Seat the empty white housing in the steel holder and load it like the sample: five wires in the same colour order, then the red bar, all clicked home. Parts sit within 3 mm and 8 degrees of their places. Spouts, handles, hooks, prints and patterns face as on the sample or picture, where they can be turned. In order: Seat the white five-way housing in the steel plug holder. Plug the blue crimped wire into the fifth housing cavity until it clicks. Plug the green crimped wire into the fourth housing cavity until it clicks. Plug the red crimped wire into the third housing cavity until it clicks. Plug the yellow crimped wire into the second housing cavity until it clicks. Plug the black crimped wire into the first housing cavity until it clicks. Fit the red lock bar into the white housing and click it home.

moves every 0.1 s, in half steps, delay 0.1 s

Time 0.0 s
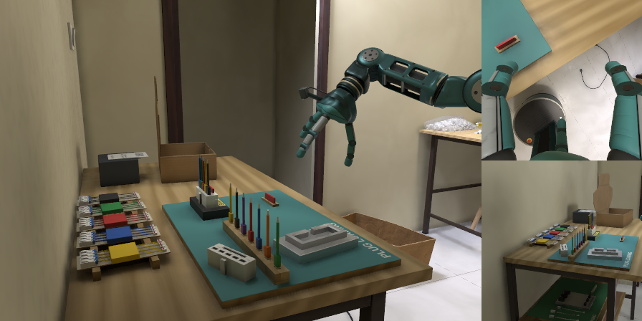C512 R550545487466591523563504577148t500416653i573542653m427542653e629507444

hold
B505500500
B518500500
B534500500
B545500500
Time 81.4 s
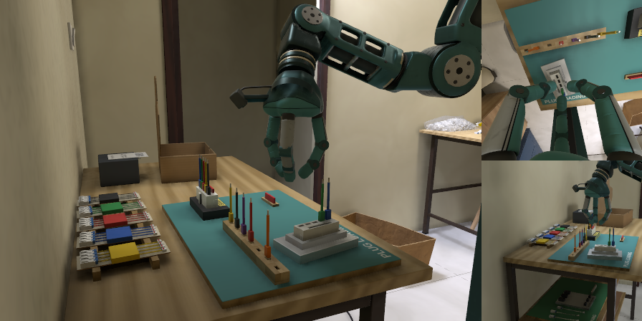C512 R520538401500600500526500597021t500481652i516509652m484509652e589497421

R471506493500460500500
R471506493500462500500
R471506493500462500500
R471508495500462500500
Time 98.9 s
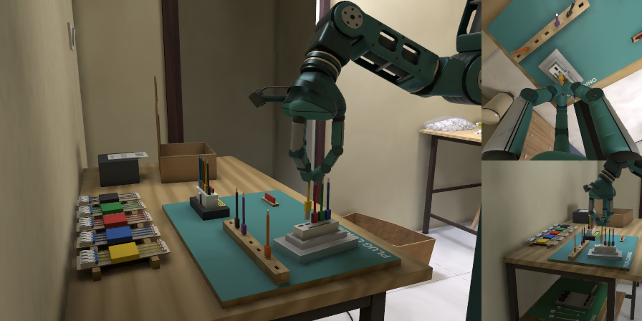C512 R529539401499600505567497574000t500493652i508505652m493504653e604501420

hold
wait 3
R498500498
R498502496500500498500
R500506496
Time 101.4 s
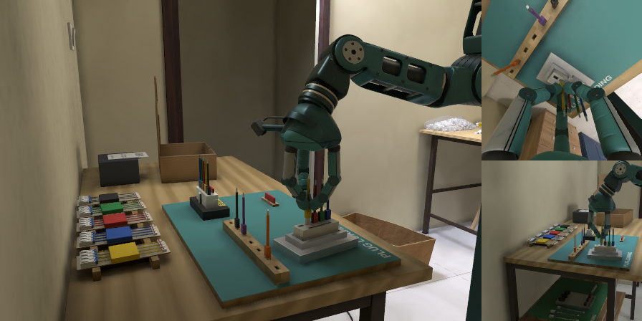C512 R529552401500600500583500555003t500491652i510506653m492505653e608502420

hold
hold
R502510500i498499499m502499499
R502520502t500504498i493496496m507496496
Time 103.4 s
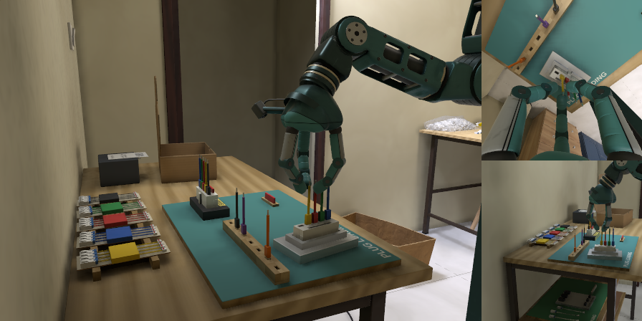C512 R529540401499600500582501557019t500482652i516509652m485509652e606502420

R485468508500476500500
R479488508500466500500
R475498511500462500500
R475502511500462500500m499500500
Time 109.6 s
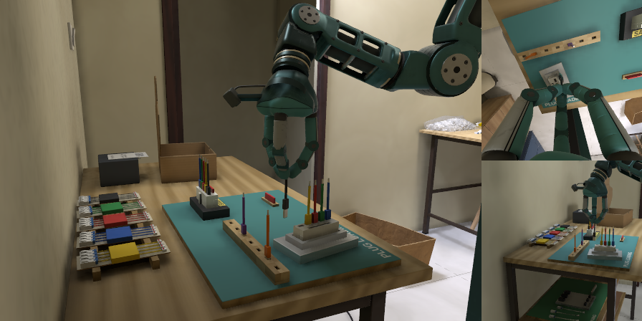C512 R521537402499600501544499590000t500493652i507504652m491505652e592498420

R525496487502536500500
R523500488502534500500
R517506490500526500500
R510510495500518500500
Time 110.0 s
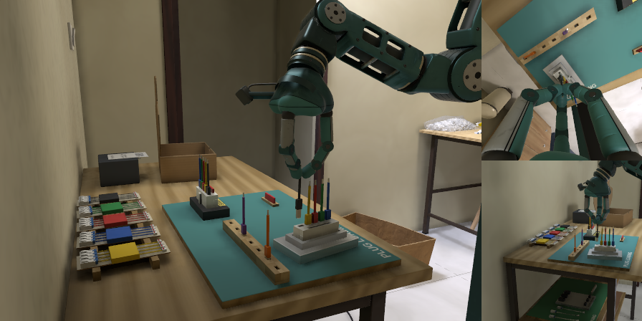C512 R525537399499600502563499577000t500493652i507504652m491505652e598500420

R504508498
hold
hold
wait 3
Ri493497496
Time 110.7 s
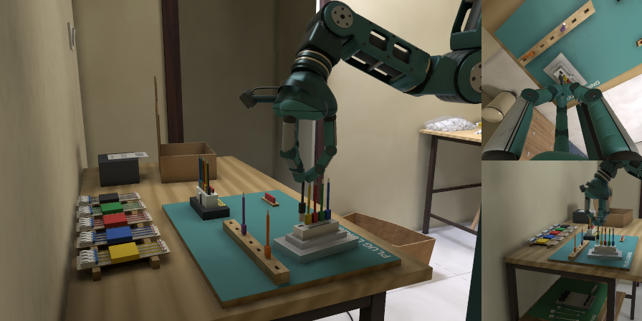C512 R526538399500600502567498574000t500493652i507504652m491505652e600501419

hold
Ri493497496
Ri493497497
Ri493497497
R500502500i493497497m508496496
R498506502i492497496
R498508502502500498500i492497496
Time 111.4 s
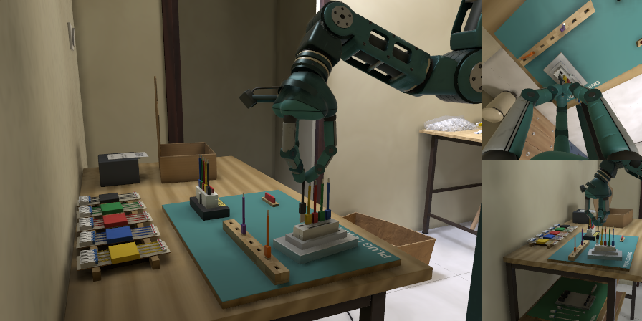C512 R526539399500600502567498574000t500493652i507504653m491505652e600501419

R498508500i492497496
R500506498i492497496
R500506500i492497496
R500508500i492497496
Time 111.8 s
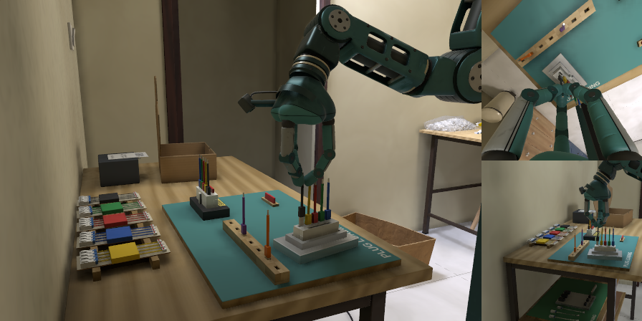C512 R525540399501600503567497574000t500493652i507504653m491505652e600500419

R500508500i492497496
Ri492497496
Ri492497496
Ri492497496
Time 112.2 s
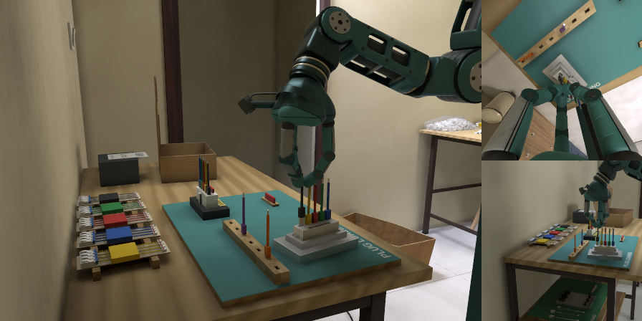C512 R525541399500600503567498574000t500494652i507504653m491505652e600500419

Rt500504498i492498496
Ri493498496
R502502500i493498496m507496496
R502496502t500503499i494498497
Ri494498497
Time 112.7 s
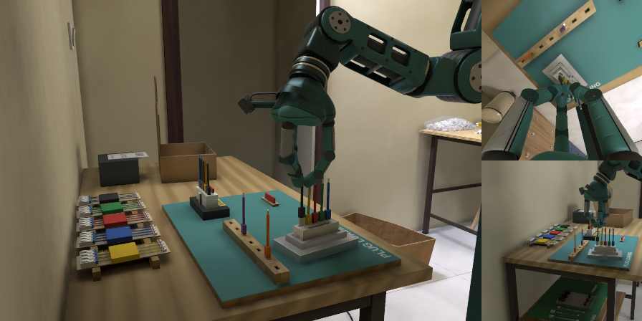C512 R525540399501600503567497574000t500493652i507504652m491505652e600500419

R500498502i494498497
R500498500i494498497
Ri494498497
Ri494498497m506496496
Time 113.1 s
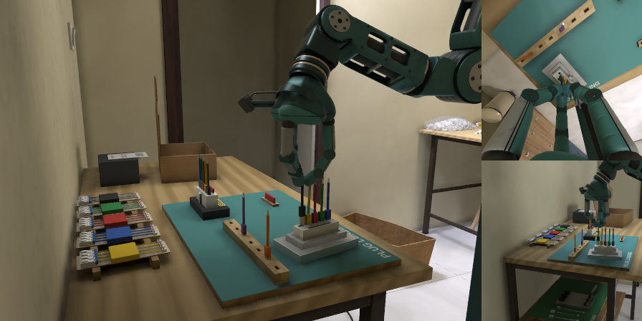C512 R525540399501600503567497574000t500493653i507504652m491505652e600500419

Ri494498497
R498500500i494498497m506497497
R496500498i494498497
R496500496i494498497
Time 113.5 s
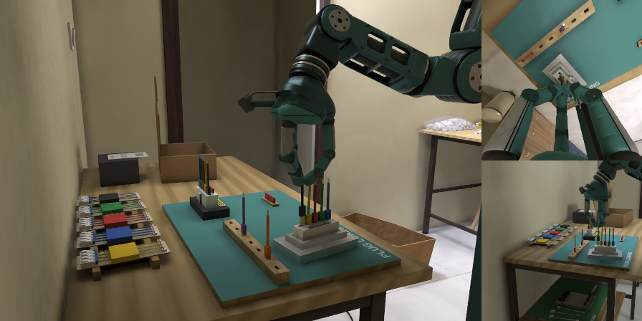C512 R525540399501600503567497574000t500493652i507504652m491505652e599500419

Ri494498497
Ri494498497
Ri494499497
Ri494499497
Ri494499498
Ri494499498
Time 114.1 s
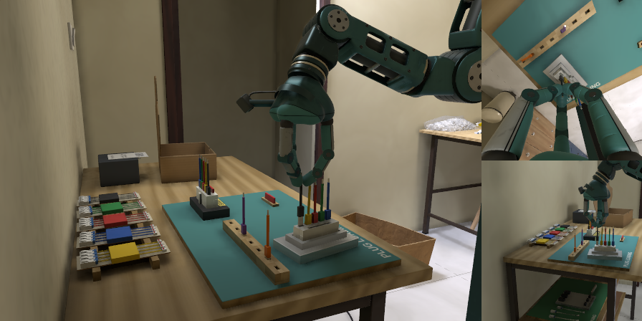C512 R525540399501600503567497574000t500493652i507504652m491505652e599500419

Ri494499497
R500502500i494498497
R500504500i494498497
R502508500i494499497
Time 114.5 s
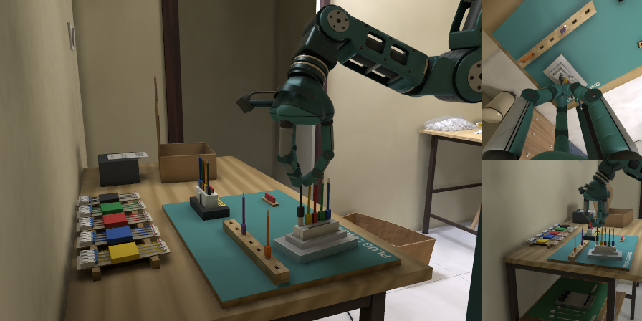C512 R525540399501600503567497574000t500493652i507504653m491505652e599500419

R502508500i494499497
Ri494499497
Ri494499498
Ri494499498
Ri494499498
Rt500502499i495499498m505497498
R500502500t500501499i499500499m502499499
R500506500498502500500t500499500i501500500m499500500
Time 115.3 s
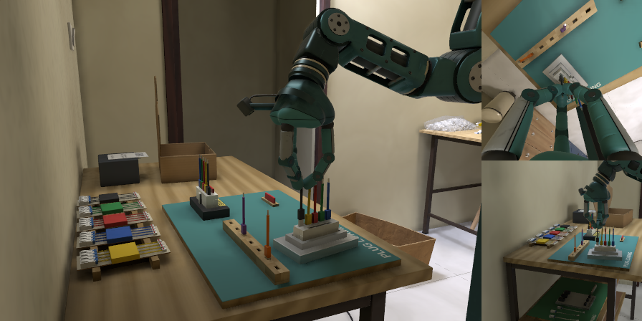C512 R525541399501600503567497574001t500493652i507504653m491505652e599500419

R500518500498512502500t500499500i501501500m499501500
R502530502498524502500t500498500i501501500m498501500
R504536502496530500500
R504538502496530500500
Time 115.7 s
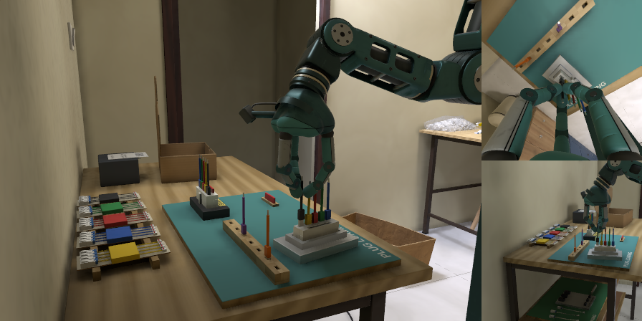C512 R525547399500600501577499563004t500491652i509505653m489506652e603501420

R502532500496520502500t500498500m501500500
R502522500498508502500m502499500
R500510500
hold
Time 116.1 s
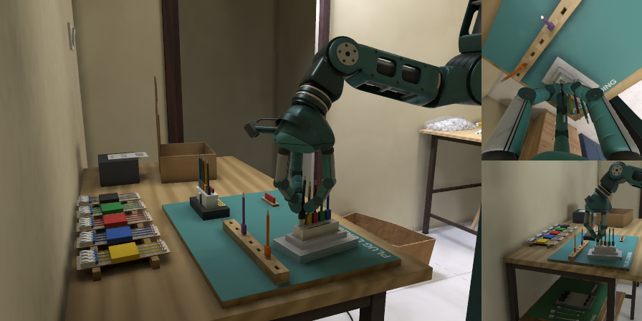C512 R526552399499600499583501556005t500489652i509505653m490506653e605502420

hold
R500510500t500505500i499499500
R502520502
R502524502t500501500i498499499
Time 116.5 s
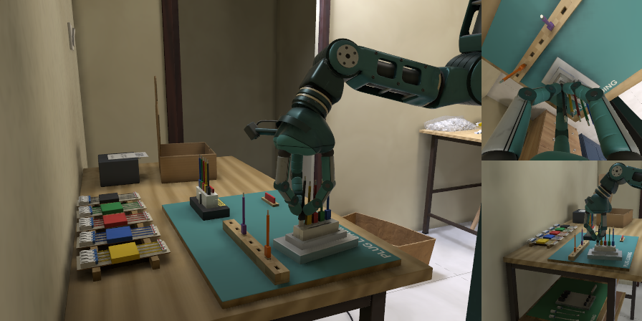C512 R526553399499600500583501556004t500492653i510506654m489506653e606502420

R502522500t500501498i492495495m507496496
Rt500505496i487493492m512494493
Rt500509495i485492492m515492492
Rt500508496i486493492m514493492
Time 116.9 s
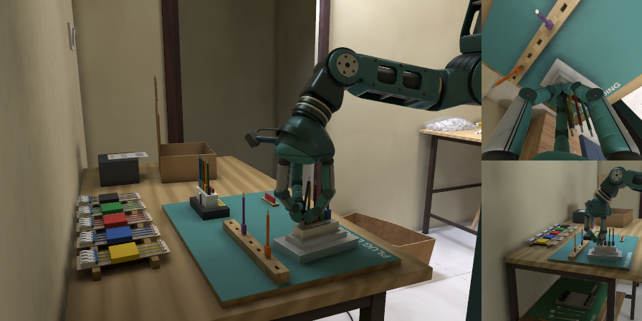C512 R526556399499600500583501556003t500492652i509505652m490506652e606502420

Ri486493492
Ri486493492m513493492
R500502500500500498500i486493492
R498502500502500496500i486493492m513493493
R498502498503500492500
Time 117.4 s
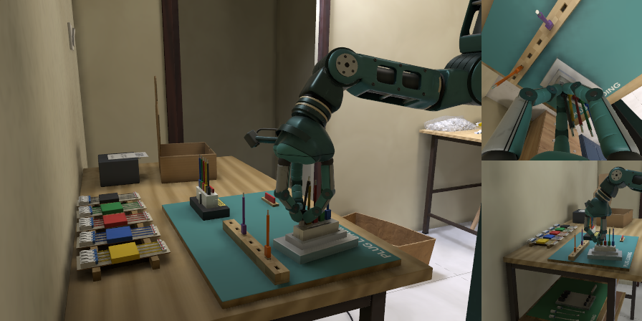C512 R526556399500600500583500556002t500492651i509505653m490506652e605502420

R496502498505500487500i486493492m513494492
R494502499507500485500i486494492m514494492
R496502496507500485500i486494492m514494492
R496502496505500487500i486494492m514494493
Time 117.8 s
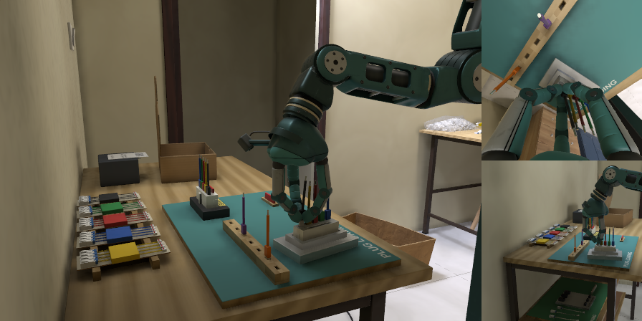C512 R525556399510599504582489556002t500493651i509505653m490506652e599500418

R498504498503500492500i486494492m514494493
Rt500506497i486494492m514494493
R500502500i486494492m514494492
Ri486494492m514494492
